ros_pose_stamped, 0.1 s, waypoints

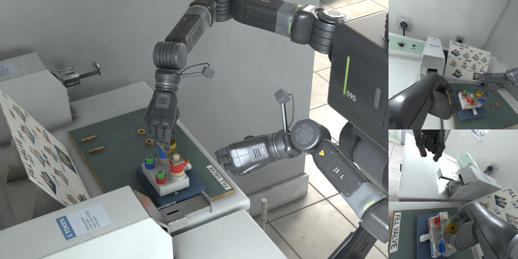R 492 -223 141, 0 -1 -100, 65 76 -1, 12, tips 15 27 124, 15 66 125, 7 43 67, -10 40 59, -21 40 54. L 430 -42 214, 7 -81 -58, -100 -8 0, 6, tips 15 -31 124, 15 -63 126, 6 -43 74, -10 -40 66, -21 -39 59. Base. Camera 1009 991 1141, -35 -73 -59, -89 46 -3
right_pose: {position: {x: 0.4924, y: -0.2227, z: 0.1414}, orientation: {x: -0.347, y: -0.938, z: 0.004, w: 0.000}}
right_gripper: {position: 0.0125}
right_thumb: {thumb_x: 0.0149, thumb_y: 0.0273, thumb_z: 0.1241}
right_index: {index_x: 0.0151, index_y: 0.0663, index_z: 0.1252}
right_middle: {middle_x: 0.0066, middle_y: 0.0433, middle_z: 0.0670}
right_ring: {ring_x: -0.0095, ring_y: 0.0404, ring_z: 0.0592}
right_little: {little_x: -0.0211, little_y: 0.0401, little_z: 0.0536}
left_pose: {position: {x: 0.4296, y: -0.0425, z: 0.2141}, orientation: {x: 0.651, y: -0.603, z: 0.339, w: 0.311}}
left_gripper: {position: 0.0065}
left_thumb: {thumb_x: 0.0151, thumb_y: -0.0315, thumb_z: 0.1241}
left_index: {index_x: 0.0153, index_y: -0.0626, index_z: 0.1256}
left_middle: {middle_x: 0.0059, middle_y: -0.0433, middle_z: 0.0741}
left_ring: {ring_x: -0.0100, ring_y: -0.0400, ring_z: 0.0659}
left_little: {little_x: -0.0214, little_y: -0.0393, little_z: 0.0592}
base: {forward: 0.0000, left: 0.0000, turn_left: 0.000}

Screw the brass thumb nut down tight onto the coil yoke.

right_pose: {position: {x: 0.4921, y: -0.2218, z: 0.1419}, orientation: {x: -0.642, y: -0.767, z: 0.004, w: 0.002}}
right_gripper: {position: 0.0000}
right_thumb: {thumb_x: 0.0162, thumb_y: 0.0422, thumb_z: 0.1201}
right_index: {index_x: 0.0172, index_y: 0.0509, index_z: 0.1209}
right_middle: {middle_x: 0.0066, middle_y: 0.0443, middle_z: 0.0634}
right_ring: {ring_x: -0.0095, ring_y: 0.0414, ring_z: 0.0570}
right_little: {little_x: -0.0212, little_y: 0.0413, little_z: 0.0511}
left_pose: {position: {x: 0.4298, y: -0.0424, z: 0.2142}, orientation: {x: 0.655, y: -0.604, z: 0.336, w: 0.306}}
left_gripper: {position: 0.0066}
left_thumb: {thumb_x: 0.0156, thumb_y: -0.0315, thumb_z: 0.1240}
left_index: {index_x: 0.0157, index_y: -0.0627, index_z: 0.1256}
left_middle: {middle_x: 0.0062, middle_y: -0.0434, middle_z: 0.0738}
left_ring: {ring_x: -0.0100, ring_y: -0.0400, ring_z: 0.0658}
left_little: {little_x: -0.0211, little_y: -0.0394, little_z: 0.0593}
base: {forward: -0.0002, left: 0.0000, turn_left: 0.000}
